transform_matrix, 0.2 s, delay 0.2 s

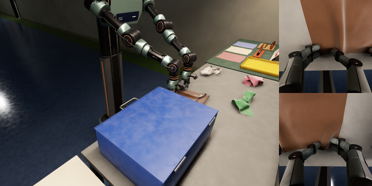R 608 -78 839, 4 5 -100, 1 -100 -5, 28, tips 0 -23 145, 12 21 146, -12 22 147. L 601 78 839, -1 -7 -100, 1 -100 7, 28, tips 0 23 145, 12 -23 147, -12 -22 146. Base. Camera 1047 -910 1458, -56 63 -54, 75 66 0
right matrix: 0.999 0.006 0.043 0.608 0.004 -0.999 0.047 -0.078 0.043 -0.047 -0.998 0.839; gripper: 0.028; thumb: 0.000 -0.023 0.145; index: 0.012 0.021 0.146; middle: -0.012 0.022 0.147
left matrix: 1.000 0.006 -0.014 0.601 0.005 -0.998 -0.067 0.078 -0.015 0.066 -0.998 0.839; gripper: 0.028; thumb: 0.000 0.023 0.145; index: 0.012 -0.023 0.147; middle: -0.012 -0.022 0.146
base: 0.000 0.000 0.000

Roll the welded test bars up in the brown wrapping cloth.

right matrix: 0.999 0.006 0.042 0.608 0.003 -0.999 0.051 -0.075 0.043 -0.051 -0.998 0.837; index: 0.012 0.022 0.146; middle: -0.012 0.021 0.147
left matrix: 1.000 0.006 -0.018 0.600 0.004 -0.998 -0.069 0.077 -0.018 0.069 -0.997 0.838; gripper: 0.029; thumb: 0.000 0.023 0.146; index: 0.012 -0.022 0.147; middle: -0.012 -0.022 0.147
